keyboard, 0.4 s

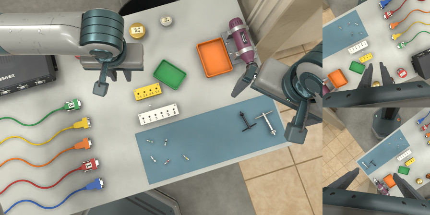R 221 627 120, 0 100 0, -88 0 47, 128. L -106 746 223, -1 100 0, -100 -1 1, 26. Camera 900, 0 98 18, 100 0 0

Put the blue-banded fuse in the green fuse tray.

R> d1 L> d48 f56 s34 q10
